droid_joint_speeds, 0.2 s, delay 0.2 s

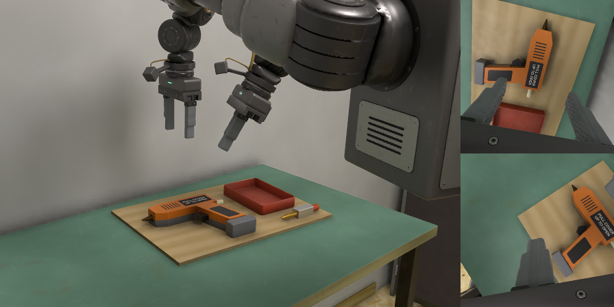R joints 93 -11 -95 80 -57 -1 -80, 484 210 233, 7 47 -88, 99 -14 0, 0. L joints 106 19 -123 69 -69 24 61, 638 256 231, 0 0 -100, 98 20 0, 76. Torso joints 801. Base. Camera -499 655 548, 87 -40 -30, -41 -91 3

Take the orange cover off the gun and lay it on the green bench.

[0.00, 0.00, 0.00, 0.01, 0.00, 0.00, 0.01, 1.00, -0.01, 0.01, 0.04, -0.01, -0.04, -0.02, -0.02, 0.31, -0.091, 0.000, 0.000, 0.00]
